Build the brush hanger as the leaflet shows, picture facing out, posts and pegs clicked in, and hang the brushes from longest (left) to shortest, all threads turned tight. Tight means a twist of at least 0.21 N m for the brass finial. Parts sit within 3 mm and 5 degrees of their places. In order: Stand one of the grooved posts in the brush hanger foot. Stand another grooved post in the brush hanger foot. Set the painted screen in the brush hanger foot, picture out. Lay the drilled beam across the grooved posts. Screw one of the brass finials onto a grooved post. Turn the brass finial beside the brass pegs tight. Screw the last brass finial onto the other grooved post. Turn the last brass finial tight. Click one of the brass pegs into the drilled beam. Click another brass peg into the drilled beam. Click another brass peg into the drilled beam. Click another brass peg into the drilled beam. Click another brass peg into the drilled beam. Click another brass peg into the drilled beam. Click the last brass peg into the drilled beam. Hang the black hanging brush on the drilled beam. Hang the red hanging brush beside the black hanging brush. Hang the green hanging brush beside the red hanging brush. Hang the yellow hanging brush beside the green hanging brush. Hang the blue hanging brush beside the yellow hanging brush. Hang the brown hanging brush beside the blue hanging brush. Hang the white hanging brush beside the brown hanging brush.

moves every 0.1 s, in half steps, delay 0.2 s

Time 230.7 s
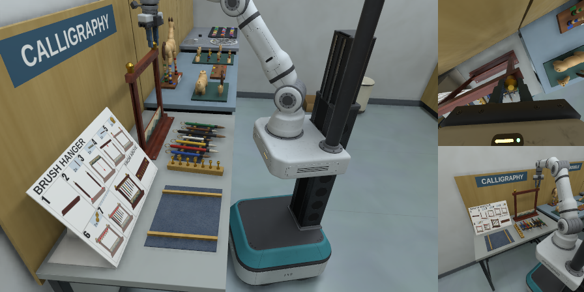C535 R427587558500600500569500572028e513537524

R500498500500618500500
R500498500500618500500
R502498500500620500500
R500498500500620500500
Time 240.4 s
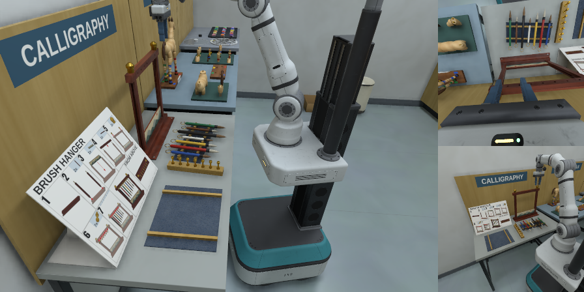C535 R441578544500600500491500400039e528538516

R500542500e500544500
R500544500e500544500
R500542500e500544500
R500538500e500544500
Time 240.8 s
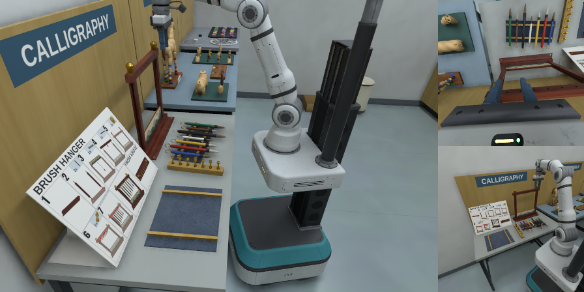C535 R441588544500600500491500400039e528547516

R500528500e498544500
R502516500e498530500
hold
hold
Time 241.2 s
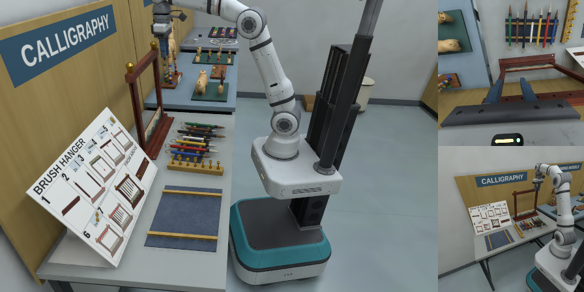C535 R441593544500600500491500400039e528555516

hold
hold
hold
R508512483500492500480
R517524463500482498500
